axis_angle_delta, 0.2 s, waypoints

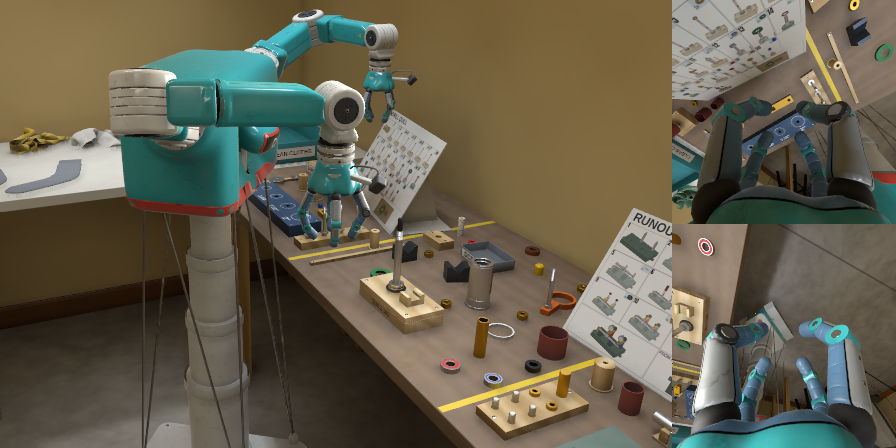R 378 -432 321, -1 0 -100, -97 -26 1, 49, tips 0 -31 123, 31 0 123, 0 31 123, -31 0 123. L 349 396 324, 1 0 -100, 73 -68 0, 40, tips 0 27 123, 27 0 123, 0 -26 123, -27 0 123. Base. Camera 564 -1482 771, -16 91 -38, 98 18 3

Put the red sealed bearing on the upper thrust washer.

right position: -0.1 0.0 0.1; rotation: -0.58 -0.46 -0.67 0.1; gripper: 4.9; thumb: 0.0 0.0 0.0; index: 0.0 0.0 0.0; middle: 0.0 0.0 0.0; ring: 0.0 0.0 0.0
left position: 0.0 0.0 0.0; thumb: 0.0 0.0 0.0; index: 0.0 0.0 0.0; middle: 0.0 0.0 0.0; ring: -0.1 0.0 0.0
base: 0.8 -0.4 6.7
